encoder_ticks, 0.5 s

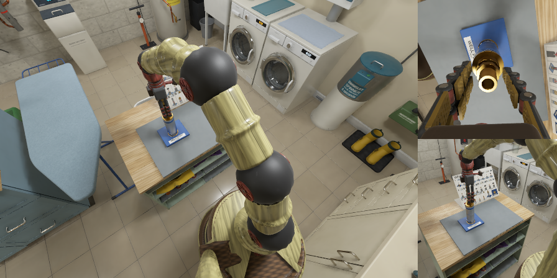R joints -26 27 21 74 0 58 -75, 638 296 1046, -1 0 -100, 98 19 0, 49. Torso joints 258. Camera 44 183 1732, 48 -10 -87, -19 -98 0
1754,2357,2282,2887,2051,2713,1190,49,258

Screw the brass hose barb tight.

1755,2356,2282,2889,2051,2712,1190,25,258
